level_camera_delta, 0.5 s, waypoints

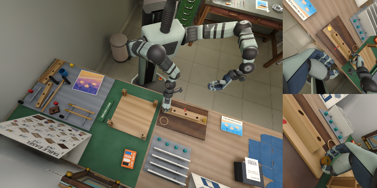R 206 917 314, 0 100 0, -15 0 -99, 20, tips 11 22 104, 20 54 105, 5 54 104, -8 34 51. L 448 718 392, -96 27 -1, -26 -91 32, 20, tips 12 -23 105, 18 -55 105, 4 -55 105, -10 -56 102. Base. Camera 962, 3 91 42, 100 -3 0

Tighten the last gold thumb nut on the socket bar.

R501498500500578500501t500499500i500501500m500500500r500500500 L500500499500500500499t500500500i500500500m500501500r500500500 B500500500
